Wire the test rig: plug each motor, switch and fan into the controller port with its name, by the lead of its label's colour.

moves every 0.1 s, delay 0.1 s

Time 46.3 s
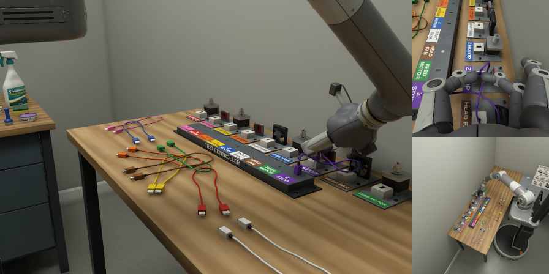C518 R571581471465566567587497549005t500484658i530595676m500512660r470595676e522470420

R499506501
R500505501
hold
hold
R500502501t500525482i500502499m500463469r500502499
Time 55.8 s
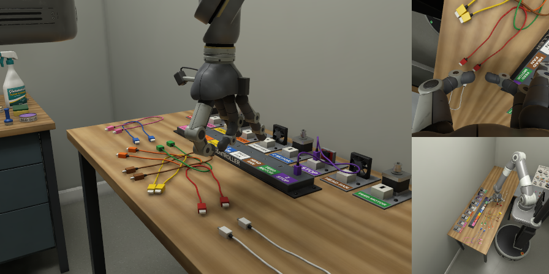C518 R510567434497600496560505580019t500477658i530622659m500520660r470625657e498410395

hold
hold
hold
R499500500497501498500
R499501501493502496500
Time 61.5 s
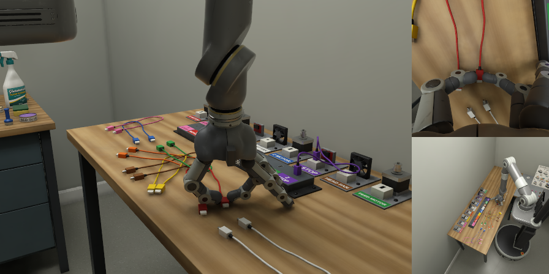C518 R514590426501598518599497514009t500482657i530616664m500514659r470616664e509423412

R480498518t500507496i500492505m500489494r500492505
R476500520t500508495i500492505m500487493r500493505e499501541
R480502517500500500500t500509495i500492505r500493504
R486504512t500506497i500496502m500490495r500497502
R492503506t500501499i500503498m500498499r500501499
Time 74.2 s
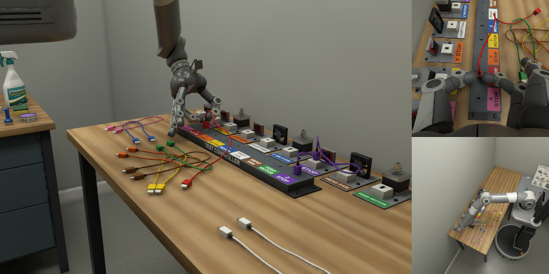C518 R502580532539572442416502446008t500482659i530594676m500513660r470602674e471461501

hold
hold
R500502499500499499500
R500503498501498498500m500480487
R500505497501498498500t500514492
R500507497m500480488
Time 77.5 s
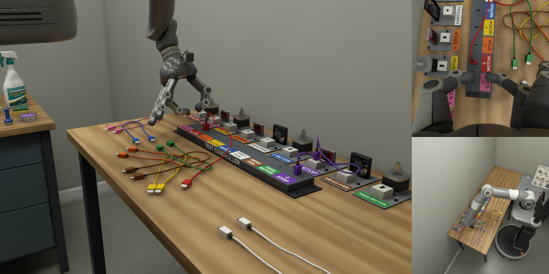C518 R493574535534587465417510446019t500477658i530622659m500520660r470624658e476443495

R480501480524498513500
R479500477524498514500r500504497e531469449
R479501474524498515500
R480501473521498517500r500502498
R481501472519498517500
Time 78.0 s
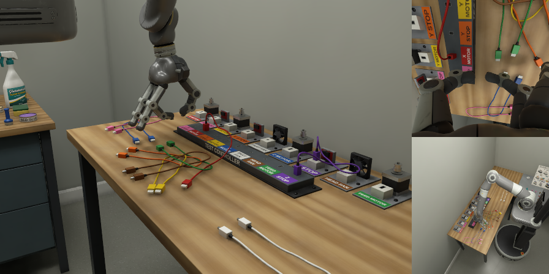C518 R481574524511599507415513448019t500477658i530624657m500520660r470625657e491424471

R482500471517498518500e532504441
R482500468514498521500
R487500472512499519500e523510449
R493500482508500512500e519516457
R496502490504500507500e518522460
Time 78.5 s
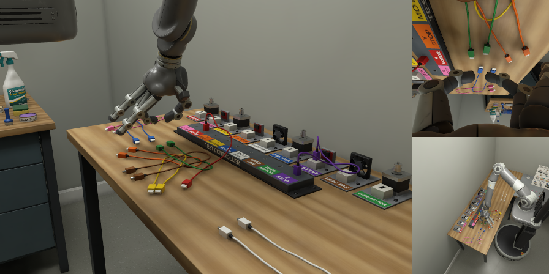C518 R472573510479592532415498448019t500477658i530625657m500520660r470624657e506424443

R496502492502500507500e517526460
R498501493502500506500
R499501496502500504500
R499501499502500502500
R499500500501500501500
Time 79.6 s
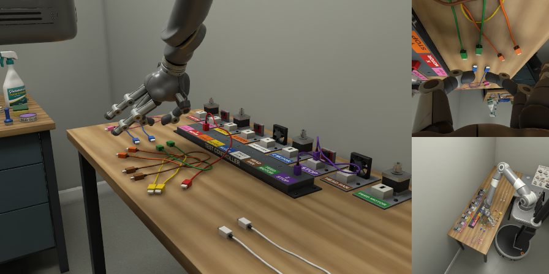C518 R471574507469588536415492448019t500477658i530625657m500520660r470624657e514436423

R506520489512505510500e504570429
R505520490512505509500e494570431
R503521494509504507500e488563447
R501521497506503505500e488548466
R501519498e492531484
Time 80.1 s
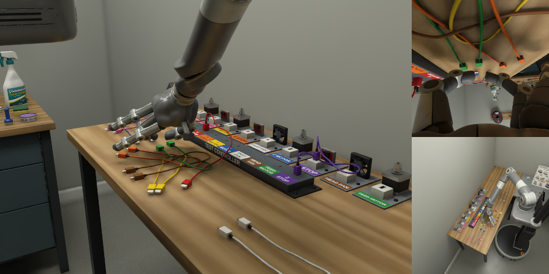C518 R473584503460574553413488452019t500477658i530625657m500520660r470624657e514470391

R500515499e497516496
R500509500
R500506500
hold
hold
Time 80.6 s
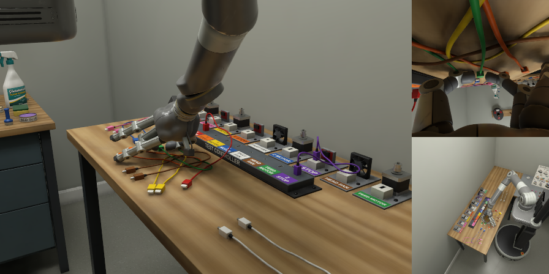C518 R473590502460572556413487453019t500478658i530625657m500520660r470624657e512479387

Rt500505500m500494499
hold
Rm500495500
Rt500504500m500495500
Rm500495500
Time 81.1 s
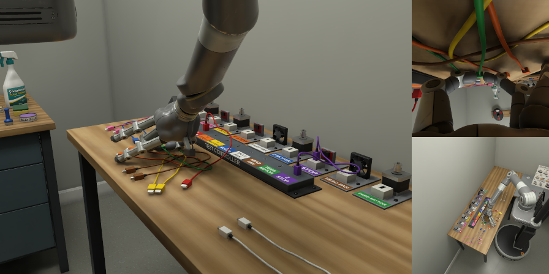C518 R474590502460572556413488453010t500481658i530625657m500515660r470624657e512479387

Rt500504500m500501500
Rt500504498i500498502m500493496r500498502
Rt500508496i500494505m500485492r500493506
Rt500511494i500493506m500479488r500493506
Ri500492506r500492506
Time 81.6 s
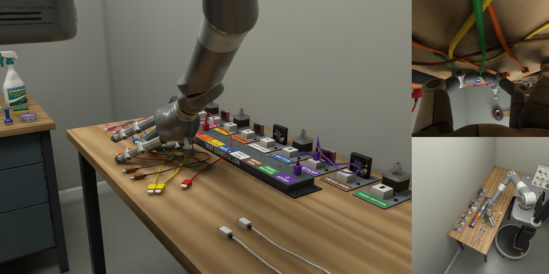C518 R474590502460572556413488453008t500482658i530623658m500514661r470622659e512479387

R498501499t500512493i500492506r500492506
R498497499i500492506m500479487r500492506
R499491500i500492506r500492505
R500484501t500513492i500492505r500492505
R500480500t500512493i500492505m500481489r500492505
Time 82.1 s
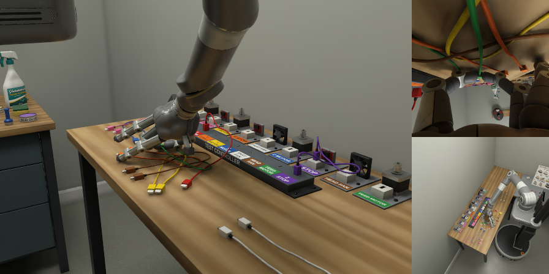C518 R473588502459573556413487453008t500482659i530614665m500513661r470610669e513477387

R500478500t500508496i500492505m500487493r500492505
R500483500t500507496i500492505m500489494
R500492500i500492505r500497501
Ri500491504
Ri500493503r500499500
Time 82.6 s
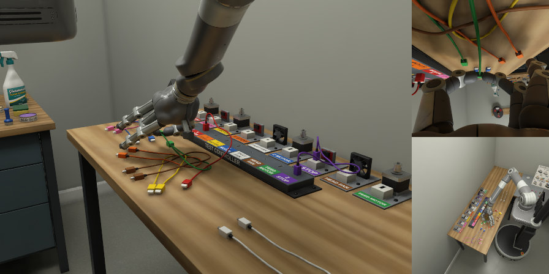C518 R473580502460573556412487453008t500482659i530602673m500513661r470599675e513469386

Rr500497501
R503500496497500499500
R508500489491499496500i500499501r500496501
R515499481484497492500m500488494e509445538
R522497473479496490500t500509495m500486492
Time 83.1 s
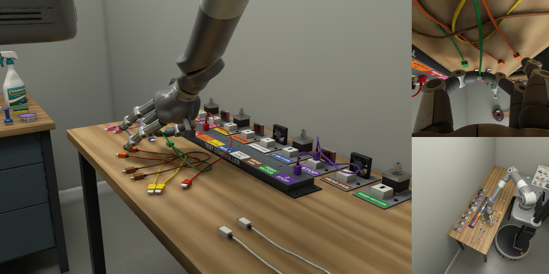C518 R475580500461577551412486454008t500482659i530595676m500513661r470596676e514463390

R528497466475495489500t500510494m500485491
R535496461472495488500t500511494m500483490
R541495459470494486500t500512493m500481489e489451556
R545494460470494485500t500513492m500479487e487462557
R548493462471495484500e487474556
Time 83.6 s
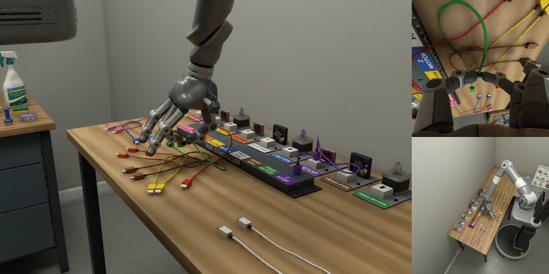C518 R492579480479597507413485452008t500482659i530595676m500513661r470594676e512432416

R551491465472495484500e487484554
R552491468473495484500e488494553
R554490473474495483500e490503550
R556490480476496482500e492511547
R553492488480497483500
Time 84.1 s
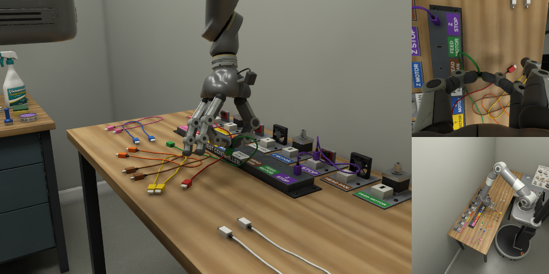C518 R521574461509591460414487451008t500482659i530595676m500513661r470594676e506424442

R548495495484498485500
R538500501487499488500
R526504505491499491500
R515506504494499494500
R507506502t500512493m500482489
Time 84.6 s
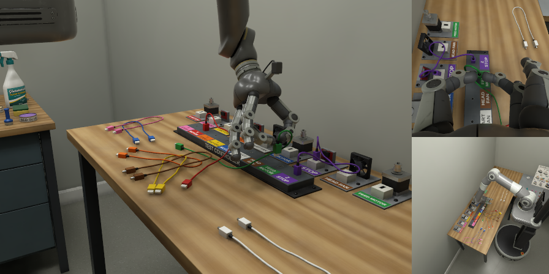C518 R545572459531572438413496451008t500482659i530595676m500513661r470594676e503434460

R502504500499499499500t500511494i500499500m500483490r500500501
Rt500507496i500498500m500489494r500499501
R500501500i500499500
R500501500500500499500i500501500r500499500
R500500500
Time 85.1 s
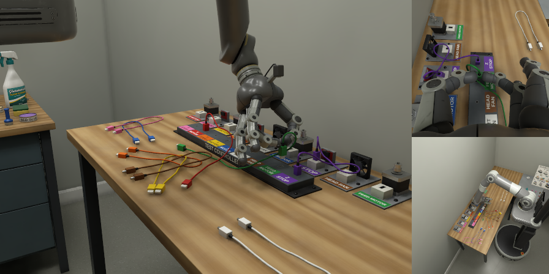C518 R547573460533570437413497451008t500482659i530593677m500513661r470594677e503437463

hold
hold
R500500501
R500501508500499500500
R500503515501498500500
R500509512501498499500e501510504
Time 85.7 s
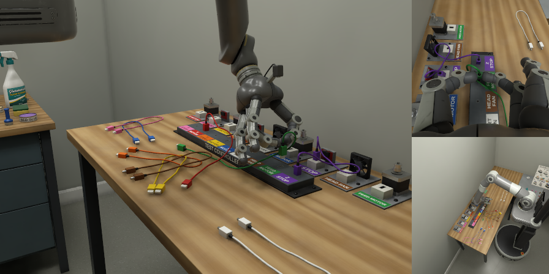C518 R547573461534570437413497450008t500482659i530594677m500513661r470593677e502438464

R500515504
R500514499t500508496m500488494r500501500
R500507500500500500500t500507496m500489494
R500503500
hold
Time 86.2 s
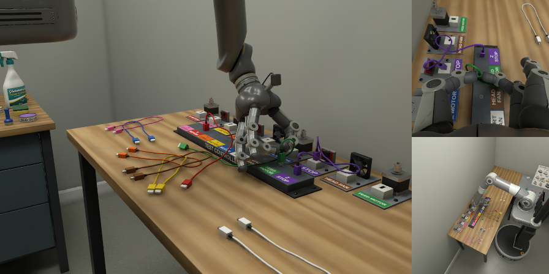C518 R547579464536570438414498449008t500482659i530594677m500513661r470594676e503443466

Rm500488493
Rt500509495m500486492
Rt500510494m500484491
Rt500511494m500482490
Rt500513492m500480487
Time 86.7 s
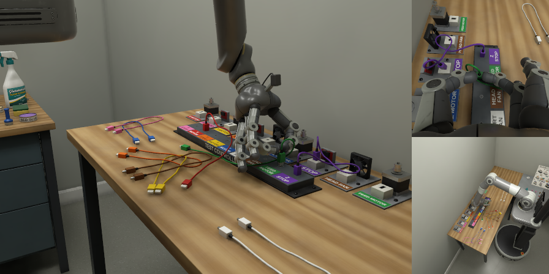C518 R547579464536570438414498449008t500482659i530594677m500513661r470594676e503443466

R500500500t500514492m500479487
R499499499
R499499497t500512493m500481489
R499499495t500509495i500499500m500486493r500499500
R499500494t500507496m500489494
R499500495
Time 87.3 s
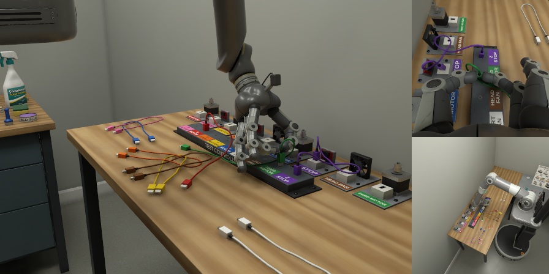C518 R546579463536570438414498449008t500482659i530594677m500513661r470594677e503442465

R499500497i500501500r500501500
R500501499
hold
hold
R500502500t500508495m500487492
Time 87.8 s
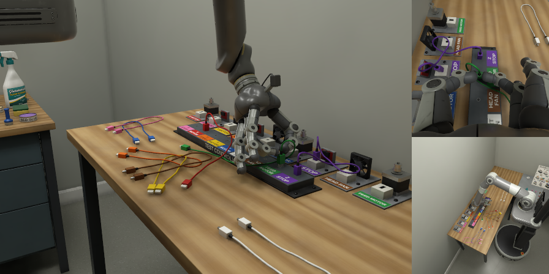C518 R546579462536570438414498449008t500482659i530594677m500513661r470595676e503442465

Rt500510494m500485491
R500502500t500511494m500483490
R500503499t500512493m500482489
Rt500513492m500480487
R500503499t500514492m500479487
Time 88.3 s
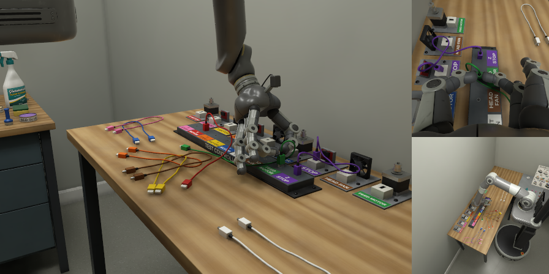C518 R546579462536570438414498449008t500482659i530594677m500513661r470594676e503443465

hold
hold
R500506498t500520487i500503498m500470478r500503499
R500509497500499500500t500527480m500461466
R500511497i500501499m500460465r500501499
R500511497t500528479r500499500
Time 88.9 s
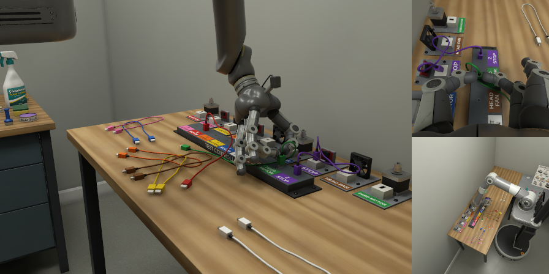C518 R546580462537570438415499448008t500482659i530596675m500513661r470597676e503443465

Ri500499501r500498500
Ri500499501
hold
hold
R500509497
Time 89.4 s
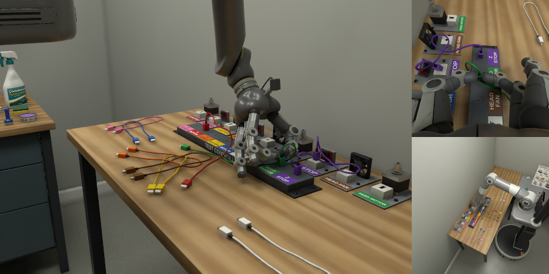C518 R546581462537570439415499448008t500482659i530595676m500513661r470595676e503444465

R500510497
R500511497
hold
R500508497
R499506498
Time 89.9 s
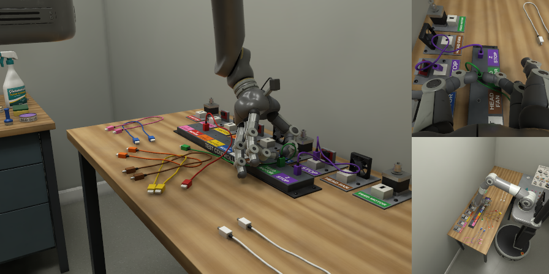C518 R546581462537570439415499448008t500482659i530595676m500513661r470595676e503444466

R499505498
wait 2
R499503499t500515491m500476485
R499500500t500500499m500499500
Rt500498500m500501500
R499499501500500500500t500497500m500503500
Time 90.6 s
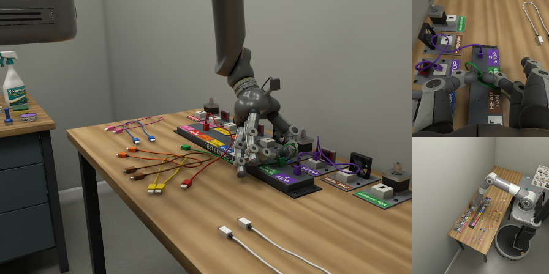C518 R546581462537570438415499448008t500482659i530595676m500513661r470595676e503443466

R498496504t500496500m500505500
R496492507t500495500i500508496m500507500r500509496
R494488511t500497499i500517491r500516492
R491484513500498501500t500499499i500517490m500503499r500517490e496487500
R486482506502487508500i500516489r500516489
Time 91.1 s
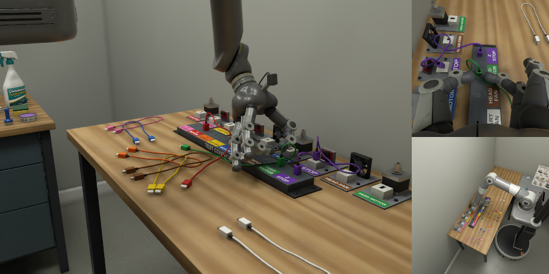C518 R544578465537570439415499448019t500477659i530603673m500519661r470603672e501441467

R481483496503476516500i500513490r500514490
R478486488502472521500t500501500i500511492r500511492
R476490485500471522500e506472457
R474493484498471521500i500503497r500502498e505479459
R473495483496471521500r500501499e504484463
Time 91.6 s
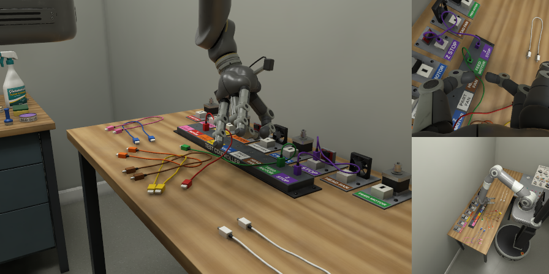C518 R534570463537582455446480418019t500477658i530624658m500520660r470624658e503424451

R471496482495472521500i500503497e503488467
R470497482494472521500i500503497e502490471
R468500483494471521500e502494474
R467501483494471521500e502497475
R466502483495472522500e503500476
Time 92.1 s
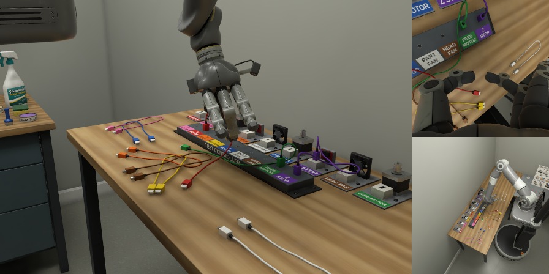C518 R518568454525590464509461408019t500478658i530621660m500520660r470625657e504418434

R466503485495473523500i500503497e505504476
R468506488496474525500e508511476
R470508490496476526500e510517476
R475508493497480525500i500503497
R481508496497483523500
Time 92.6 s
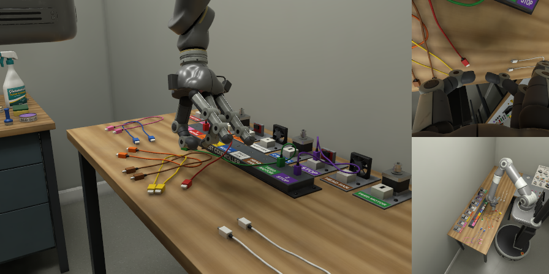C518 R499570446503593463567471432019t500478658i530619662m500520660r470625657e508421421

R488507499497487519500i500503497
R492506501497490514500i500506494
R496504500498493508500
R498502500498496504500
hold
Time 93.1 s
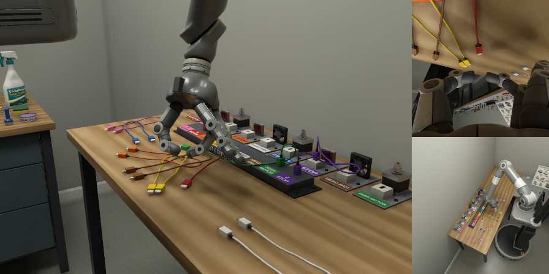C518 R492574445484589456587492452019t500478658i530618663m500520660r470625657e512431419

hold
hold
hold
hold
R501508501503497499500
R502515502507494499500
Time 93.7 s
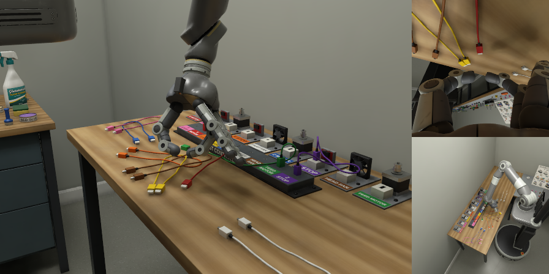C518 R492574445484588455588492453019t500478658i530619662m500520660r470625657e512432419

R502518502508493499500e504512486
R503519502508493498500e504515487
R503521502507494499500e504516491
R502521502505496499500e504517495
R501517501e504516498
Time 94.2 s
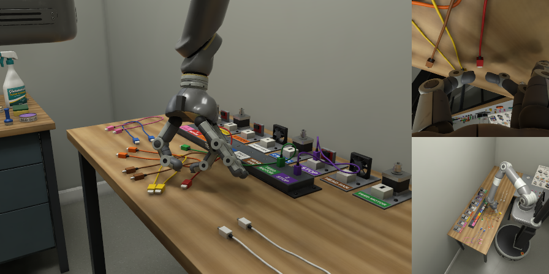C518 R494584446490593465593496463019t500478658i530619662m500520660r470625657e515439414

R500513500
R500509500
R500506500
hold
Ri500506494
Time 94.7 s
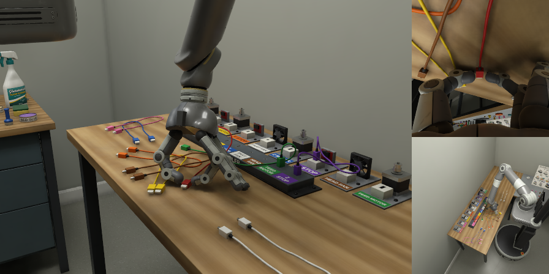C518 R494590446491594467593496464019t500478658i530620661m500520660r470625657e516445414

Ri500506494
Rt500504500i500506495m500496500
Rt500505500i500504496m500495500
Rm500495500
Rt500504500m500495500
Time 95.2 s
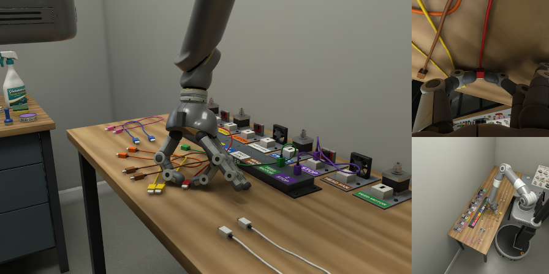C518 R494591446491594467593496464013t500481658i530622659m500517660r470625657e516445414

Rt500502498i500502498m500494497r500498502
Rt500507495i500499501m500487492r500493506
Rt500510493i500495504m500482489
R501499501i500492506m500484490r500492506
R504498503t500511494i500491506m500483491r500492506
R506498504i500493505r500492506
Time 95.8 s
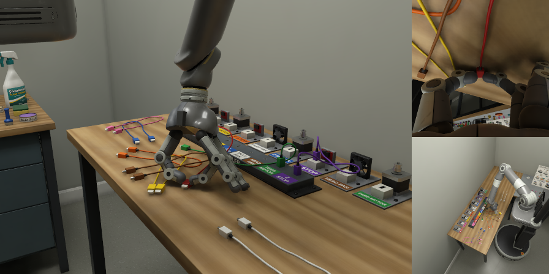C518 R494590446492594467593496464009t500482657i530617664m500514659r470617663e516444415

R508500505i500495504r500492505
R507503505r500492505
R506506504t500509495i500502499m500487493r500495503
Rt500503499i500499501m500495498r500502499
Rt500499500i500498501m500501500r500505497
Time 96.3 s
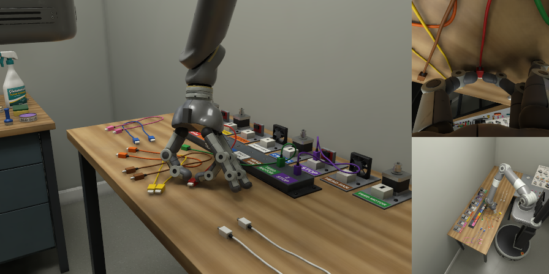C518 R497590449493594467593495464008t500482658i530612667m500514660r470606671e516444416

Rt500497500i500498501m500502499r500505497
Rt500496500i500501499m500504500
Rt500495500i500503498m500504500
Rt500497500i500496503
Ri500493505
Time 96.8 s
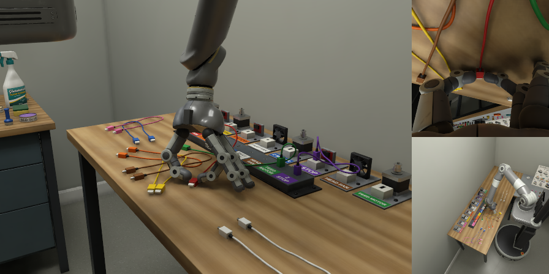C518 R498590449493594467593495464017t500478658i530617663m500518659r470611668e516445416

Ri500492506
R500498500i500492506
R500493500i500491506
R499486499i500491506e497491492
R499480499499500502500i500493504e496486493
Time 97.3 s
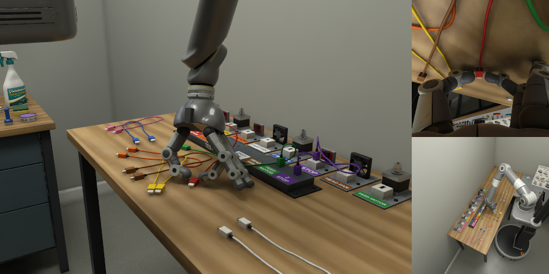C518 R498588449492594467593495464018t500477657i530609670m500519659r470611668e516442415

R498476498495501502500i500506496m500501500r500505496e495482507
R497475496490501501500i500514490r500509493e496482517
R497479497491501501500i500514490r500510492e496487517
R498484497493500501500t500501500i500509493r500508493e497490513
R499490497495500501500i500506494r500505495
